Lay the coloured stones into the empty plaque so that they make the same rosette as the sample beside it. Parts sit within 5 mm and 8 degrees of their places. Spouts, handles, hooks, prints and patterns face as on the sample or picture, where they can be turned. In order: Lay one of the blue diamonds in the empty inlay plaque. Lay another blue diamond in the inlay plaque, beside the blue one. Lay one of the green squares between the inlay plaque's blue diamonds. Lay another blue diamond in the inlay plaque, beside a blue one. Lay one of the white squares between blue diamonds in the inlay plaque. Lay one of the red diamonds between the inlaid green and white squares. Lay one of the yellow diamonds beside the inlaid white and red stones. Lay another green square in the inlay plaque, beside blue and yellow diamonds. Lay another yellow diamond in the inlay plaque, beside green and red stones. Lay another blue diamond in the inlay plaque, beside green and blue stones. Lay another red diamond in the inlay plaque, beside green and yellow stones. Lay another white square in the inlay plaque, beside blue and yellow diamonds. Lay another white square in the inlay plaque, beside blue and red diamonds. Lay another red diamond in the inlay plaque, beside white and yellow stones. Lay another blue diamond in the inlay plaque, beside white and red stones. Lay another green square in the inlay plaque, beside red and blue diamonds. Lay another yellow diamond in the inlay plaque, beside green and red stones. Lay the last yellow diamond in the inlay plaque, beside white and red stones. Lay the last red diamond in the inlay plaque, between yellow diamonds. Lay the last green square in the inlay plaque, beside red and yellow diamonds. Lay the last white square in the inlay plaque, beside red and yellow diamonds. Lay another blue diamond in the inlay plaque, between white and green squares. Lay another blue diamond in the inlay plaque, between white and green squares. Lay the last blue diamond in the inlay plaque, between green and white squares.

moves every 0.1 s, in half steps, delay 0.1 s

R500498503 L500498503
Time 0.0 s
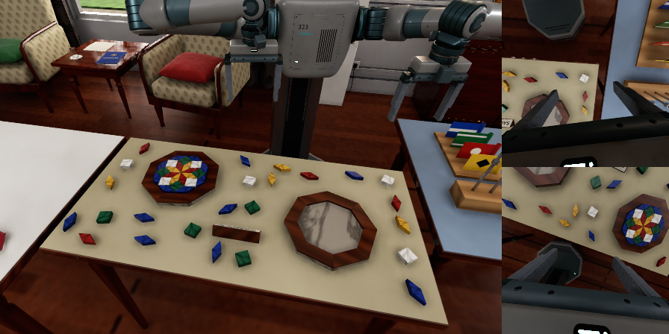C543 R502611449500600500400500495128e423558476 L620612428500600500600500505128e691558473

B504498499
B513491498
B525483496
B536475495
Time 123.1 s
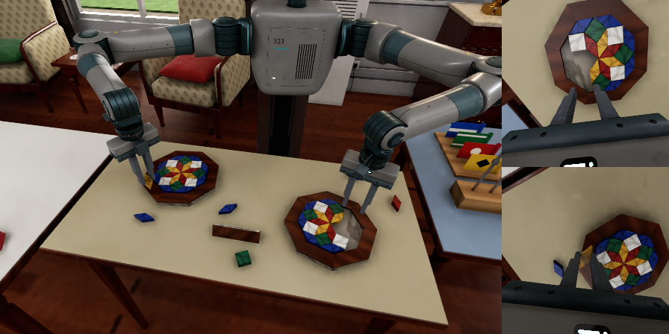C543 R424657403499600500566501575023e377583476 L577658382500600499413500549040e651578420

R647498464500494497500 L541498518
R645498464500494500500 L541498518
R646498462500494500500e571498381 L543498516
R646496462500494500500e579496384 L543498516500502500500
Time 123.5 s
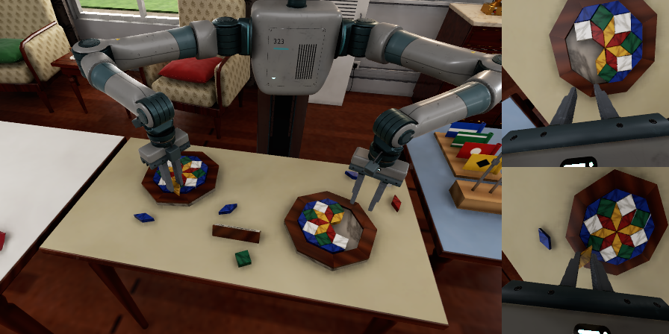C543 R447657397500600500564500577023e385583458 L584658384500600499413500550040e657578424

R647496464498494499500e585498386 L543498516
R646498465498494499500e593502389 L541500518
R646498465498494499500e599502394 L541500518
R645498464498492499500e606502399 L541498518
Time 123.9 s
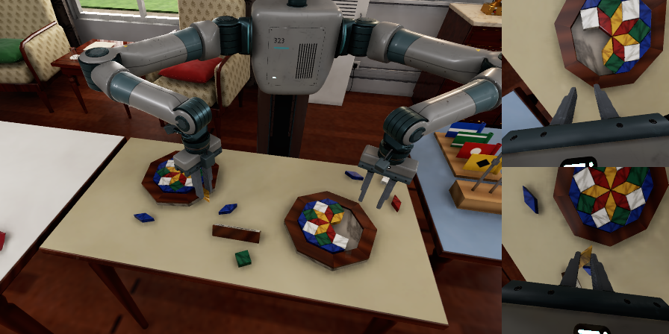C543 R473657390500600500561500580023e402583436 L591658387500600499414500551040e664578429

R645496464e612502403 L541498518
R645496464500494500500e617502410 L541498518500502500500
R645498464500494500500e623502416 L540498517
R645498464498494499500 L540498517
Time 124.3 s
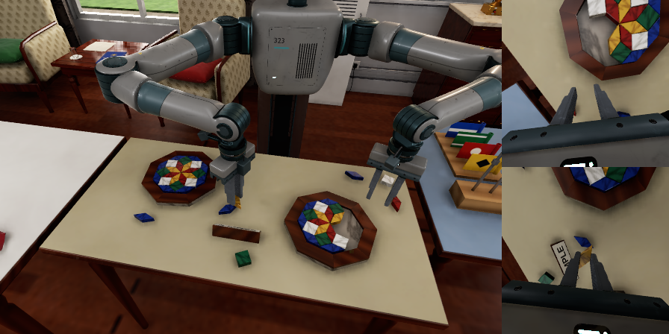C543 R493657385500600500558500581023e415583425 L597658389500600499414500551040e668578432

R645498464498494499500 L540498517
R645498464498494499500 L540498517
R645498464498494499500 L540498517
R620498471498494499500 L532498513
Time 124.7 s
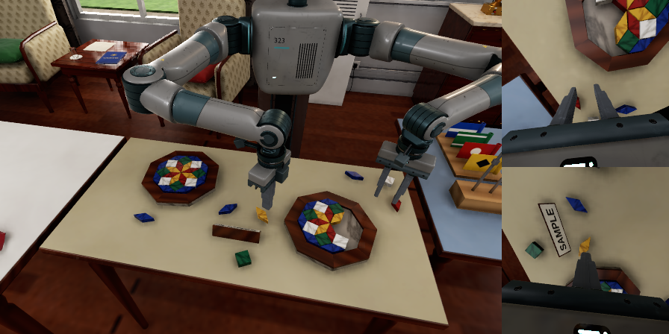C543 R520657378499600501555500584000e442583411 L604658392500600499414500551040e675578438

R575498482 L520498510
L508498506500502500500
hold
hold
